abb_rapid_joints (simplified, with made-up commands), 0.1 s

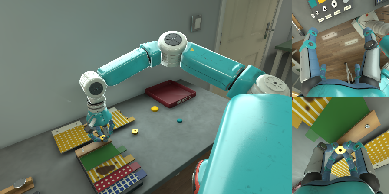R joints 110 35 -100 78 115 -74 82, 521 -82 57, 0 0 -100, 92 -39 0, 20, tips 0 -16 123, 16 0 123, 0 17 123, -17 0 123. L joints 119 78 -78 85 -62 116 -52, 429 358 321, 0 0 -100, 0 -100 0, 126, tips 0 73 123, 73 0 123, 0 -73 123, -73 0 123. Torso joints 360. Base. Camera 118 292 519, 43 -75 -50, -88 -48 -4
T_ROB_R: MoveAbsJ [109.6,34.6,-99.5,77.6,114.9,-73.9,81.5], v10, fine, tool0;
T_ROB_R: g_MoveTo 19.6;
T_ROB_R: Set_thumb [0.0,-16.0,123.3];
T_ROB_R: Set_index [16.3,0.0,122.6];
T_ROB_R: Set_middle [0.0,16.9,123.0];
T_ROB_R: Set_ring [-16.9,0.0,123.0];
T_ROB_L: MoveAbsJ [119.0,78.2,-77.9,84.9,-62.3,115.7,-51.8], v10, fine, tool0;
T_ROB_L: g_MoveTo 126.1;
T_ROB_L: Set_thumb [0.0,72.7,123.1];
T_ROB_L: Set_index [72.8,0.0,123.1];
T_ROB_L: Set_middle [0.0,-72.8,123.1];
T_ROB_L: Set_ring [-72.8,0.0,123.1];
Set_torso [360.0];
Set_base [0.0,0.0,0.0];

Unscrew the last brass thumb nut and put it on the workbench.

T_ROB_R: MoveAbsJ [108.0,34.9,-96.8,77.4,113.0,-75.7,56.0], v150, fine, tool0;
T_ROB_R: g_MoveTo 5.0;
T_ROB_R: Set_thumb [0.0,-4.8,117.4];
T_ROB_R: Set_index [3.3,0.0,115.5];
T_ROB_R: Set_middle [0.0,1.4,115.1];
T_ROB_R: Set_ring [-1.9,0.0,115.0];
